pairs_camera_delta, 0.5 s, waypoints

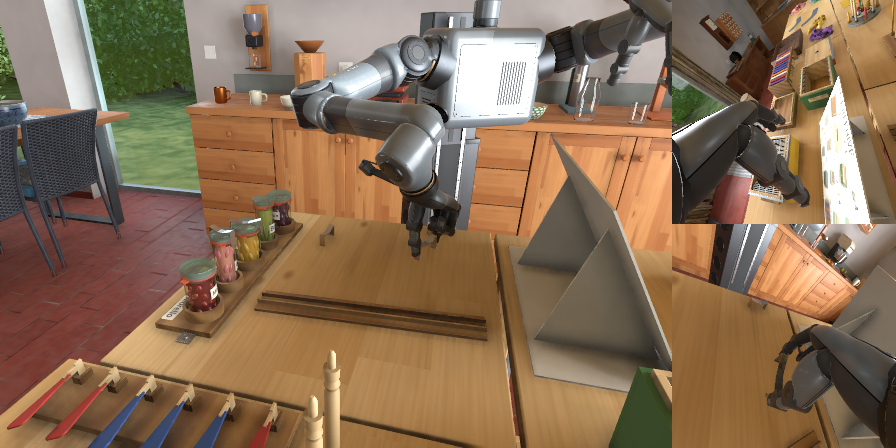R 177 36 820, 0 91 42, 78 -26 57, 36, tips 15 12 124, 27 82 125, 6 45 63, -14 43 56. L 475 -218 653, 0 91 41, -25 -40 88, 96, tips 17 13 122, 29 -106 123, 6 -107 125, -18 -107 121. Base. Camera 458, 0 -91 -41

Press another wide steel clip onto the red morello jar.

R: position x=-110 y=-8 z=-40 rotation rx=+0.3 ry=+31.4 rz=+14.3 grip=-15 thumb thumb_x=+8 thumb_y=+46 thumb_z=-14 index index_x=-4 index_y=-47 index_z=-18 middle middle_x=+0 middle_y=+0 middle_z=+0 ring ring_x=+0 ring_y=+0 ring_z=+0 | L: position x=+0 y=+0 z=+0
